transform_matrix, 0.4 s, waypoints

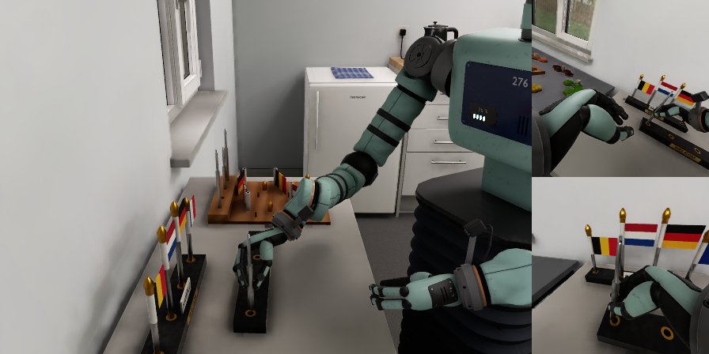R 587 -61 81, 40 58 -72, 83 -57 0, 5, tips 13 29 104, 20 47 105, 6 46 105. L 435 120 145, 26 -87 -42, -96 -28 0, 13, tips 13 -26 105, 18 -52 105, 4 -52 105. Base. Camera 841 601 589, -37 -85 -38, -92 40 -1
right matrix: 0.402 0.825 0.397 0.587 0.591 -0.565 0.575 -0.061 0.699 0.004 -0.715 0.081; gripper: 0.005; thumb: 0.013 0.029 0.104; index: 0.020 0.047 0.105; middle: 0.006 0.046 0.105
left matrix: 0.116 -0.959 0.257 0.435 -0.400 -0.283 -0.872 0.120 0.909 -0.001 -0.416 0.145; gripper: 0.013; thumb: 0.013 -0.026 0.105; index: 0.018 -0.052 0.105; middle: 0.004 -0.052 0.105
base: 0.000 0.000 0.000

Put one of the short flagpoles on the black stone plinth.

right matrix: 0.421 0.825 0.377 0.589 0.654 -0.564 0.505 -0.060 0.629 0.034 -0.776 0.072; gripper: 0.000; thumb: 0.015 0.039 0.101; index: 0.019 0.043 0.104; middle: 0.005 0.042 0.103
left matrix: 0.116 -0.959 0.258 0.435 -0.400 -0.283 -0.872 0.120 0.909 -0.002 -0.417 0.145; gripper: 0.012; thumb: 0.013 -0.027 0.105
base: 0.000 0.000 0.001
